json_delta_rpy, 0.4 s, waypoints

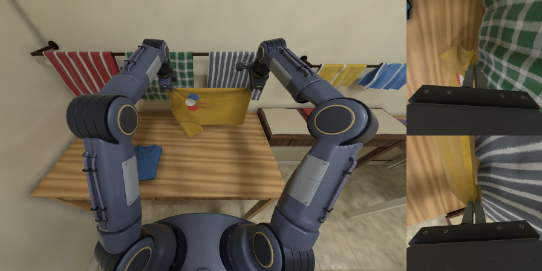R 668 -229 1148, 47 -1 -88, 88 0 47, 4. L 669 157 1148, 47 -1 -88, 88 -1 47, 4. Base. Head 0 49. Camera 52 0 1502, 66 0 -75, 0 -100 0

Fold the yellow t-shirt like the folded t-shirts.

{"right": {"position": {"x": 11.3, "y": -1.7, "z": 29.5}, "rotation": {"roll": 0.1, "pitch": -3.8, "yaw": -0.2}}, "left": {"position": {"x": 10.9, "y": -1.9, "z": 29.8}, "rotation": {"roll": 0.0, "pitch": -3.8, "yaw": 0.0}}, "base": {"forward": 0.1, "left": -0.1, "turn_left": 0.0}, "head": {"pan": -0.1, "tilt": 0.0}}
